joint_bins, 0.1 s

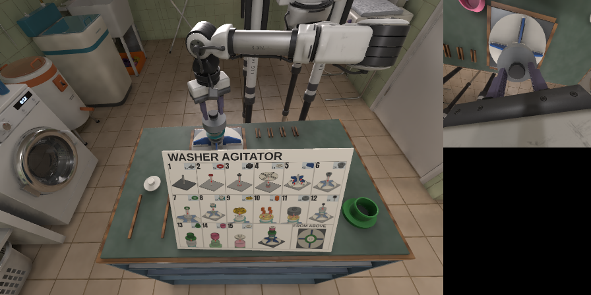R joints -11 109 83 116 70 89 -131, 510 -324 197, 0 1 -100, 42 -91 -1, 42. Torso joints 681. Base. Camera 996 -269 627, -62 -5 -78, 0 100 -7

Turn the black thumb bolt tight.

127 132 130 129 126 123 92 5 128 128 128 128
